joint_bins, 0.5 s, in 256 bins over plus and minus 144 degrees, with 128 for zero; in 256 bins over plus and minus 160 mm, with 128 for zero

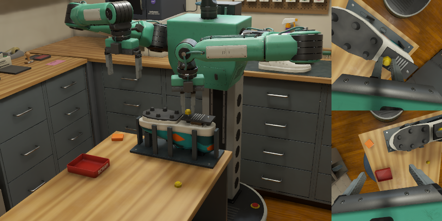R joints 114 29 -93 95 -69 97 -114, 569 -99 1157, 0 0 -100, 0 100 0, 110. L joints 105 36 -97 114 101 -87 105, 506 117 1031, 1 0 -100, -48 88 0, 21. Torso joints 613. Base. Camera 1653 692 1547, -80 -47 -37, -49 87 -4

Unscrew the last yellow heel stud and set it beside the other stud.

128 128 128 128 128 128 128 255 128 124 129 117 129 125 107 0 128 128 128 128
